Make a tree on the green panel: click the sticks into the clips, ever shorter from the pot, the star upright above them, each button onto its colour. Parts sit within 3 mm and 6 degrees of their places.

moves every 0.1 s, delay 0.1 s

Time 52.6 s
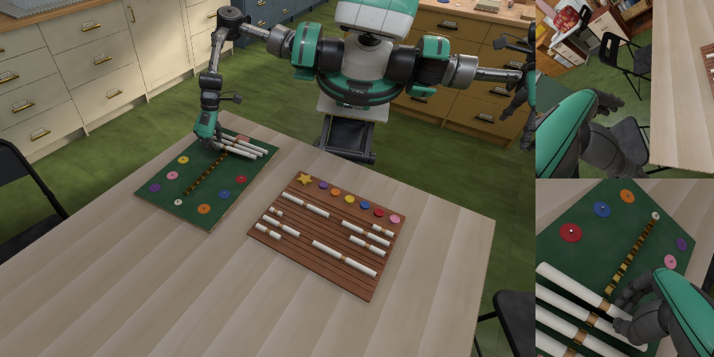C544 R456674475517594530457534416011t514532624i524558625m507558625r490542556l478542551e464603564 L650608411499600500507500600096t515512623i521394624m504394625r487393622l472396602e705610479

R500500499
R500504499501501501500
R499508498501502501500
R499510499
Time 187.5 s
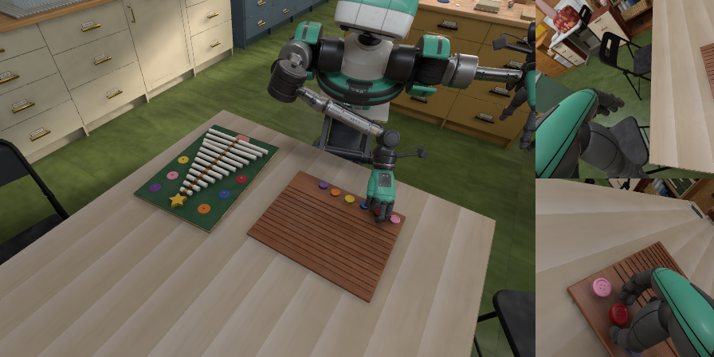C544 R586683406499600500486500401039t515519624i524573625m507573625r490540566l479539560e515608464 L650608411499600500507500600096t515512623i521394624m504394625r487393622l472396602e705610480

Rt500504500i500495500m500495500
Rt500504500i500496500m500496500
Rt500504500i500496500m500496500
Rt500504500i500495500m500495500
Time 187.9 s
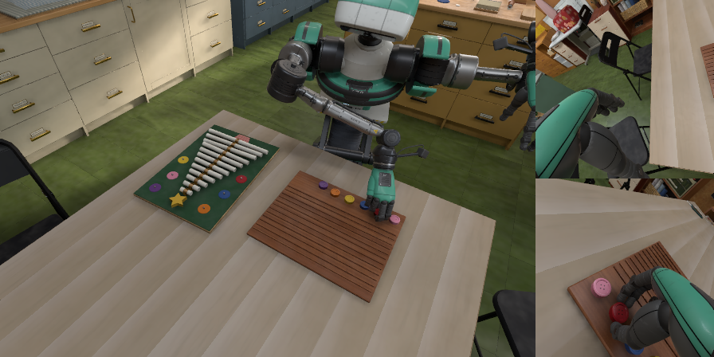C544 R586683407499600500487500401027t515526624i524568625m507568625r490540566l479539560e514608464 L650608411499600500507500600096t515512623i521394624m504394625r487393622l472396602e705610480

Rt500501500i500499500m499500500
R500499500t501512497i499496499m499496498r500500498l500500499
R500497500t502522493i498491497m499491496r500500497l500500497
R500493500t503528489i498487496m500488495
